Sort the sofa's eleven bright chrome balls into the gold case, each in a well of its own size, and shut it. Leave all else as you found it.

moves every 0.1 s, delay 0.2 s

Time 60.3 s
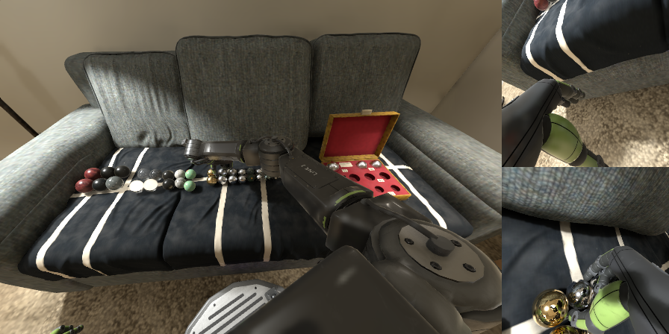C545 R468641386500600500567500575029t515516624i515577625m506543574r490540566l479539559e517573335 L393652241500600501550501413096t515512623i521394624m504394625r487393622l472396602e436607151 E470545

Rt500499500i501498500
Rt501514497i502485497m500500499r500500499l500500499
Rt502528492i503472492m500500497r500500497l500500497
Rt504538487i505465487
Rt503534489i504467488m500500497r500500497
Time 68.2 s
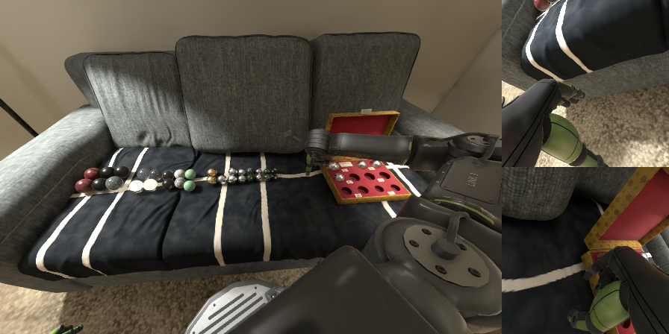C545 R556622371500600500563500578032t515515624i514580625m506543574r490540566l478539560e603557316 L393651242500600501550501413096t515512623i521394624m504394625r487393622l472396602e435607151 E470545

R449503502
R448503502500498500500
R448503502500497500500
R448502502
R449502502500498500500
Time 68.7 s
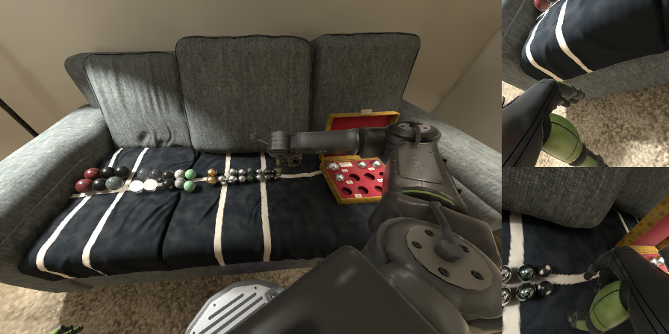C545 R528624372500600500560500580032t515515624i514580625m506543574r490540566l478539560e582561333 L393652241500600501550501413096t515512623i521394624m504394625r487393622l472396602e435607151 E470545

R448503502500497500500
R449503502500497500500e454502513
R448503502500498501500
R449503502500498501500
R449504502500497500500
